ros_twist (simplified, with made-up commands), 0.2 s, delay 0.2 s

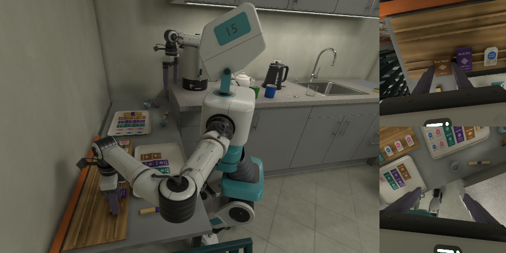R 404 -175 331, 0 0 -100, 0 -100 0, 128. L 367 445 40, 0 0 -100, 51 -86 0, 53. Base. Camera -18 832 650, 25 -84 -48, -95 -31 5

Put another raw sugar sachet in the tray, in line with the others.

right_twist: {linear: {x: 0.000, y: 0.000, z: 0.000}, angular: {x: 0.00, y: 0.00, z: 0.00}}
right_gripper: {position: 0.128}
left_twist: {linear: {x: 0.000, y: 0.000, z: 0.000}, angular: {x: 0.00, y: 0.00, z: 0.00}}
left_gripper: {position: 0.050}
cmd_vel: {linear: {x: 0.000, y: 0.000}, angular: {z: 0.00}}
